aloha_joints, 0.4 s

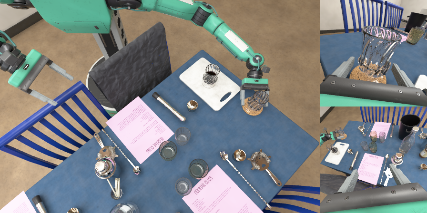R joints 140 14 -124 95 -25 32 -22, 576 111 434, 23 66 -71, 94 -33 0, 82. L joints -29 53 40 66 -46 45 -84, 428 840 46, 96 -2 -27, -2 -100 1, 98. Torso joints 552. Camera 848 462 974, -39 -8 -92, -6 100 -6
[-0.499, 0.931, 0.707, 1.145, -0.803, 0.780, -1.473, 0.89, 2.451, 0.248, -2.158, 1.666, -0.442, 0.551, -0.381, 0.75, 0.552]

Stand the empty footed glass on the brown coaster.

[-0.655, 0.884, 0.866, 1.213, -0.794, 0.837, -1.459, 0.89, 2.451, 0.248, -2.158, 1.667, -0.442, 0.551, -0.381, 0.75, 0.552]
